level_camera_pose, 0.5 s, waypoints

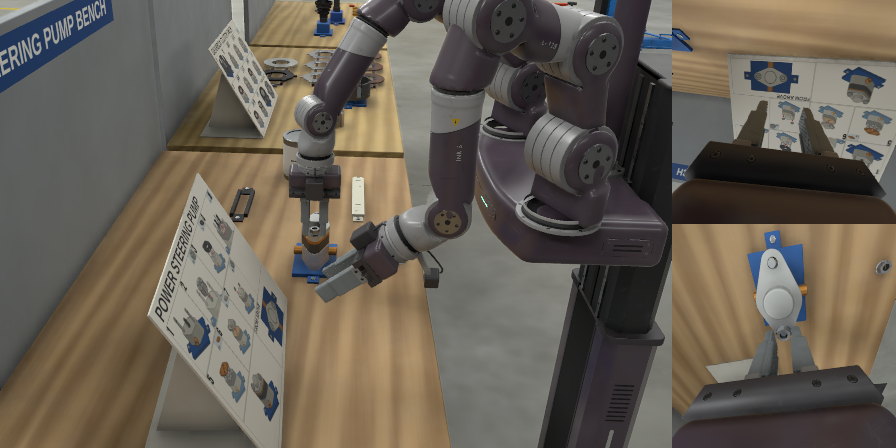R -27 624 1177, 0 100 -1, 100 0 1, 22. L 4 581 913, -75 65 15, -20 0 -98, 45. Base. Camera 729, 1 46 89, 100 -2 0
R493656544500600499600500501022 L501645478425565515480500402045 B500500500

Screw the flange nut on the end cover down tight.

R495656545500600500553500585022
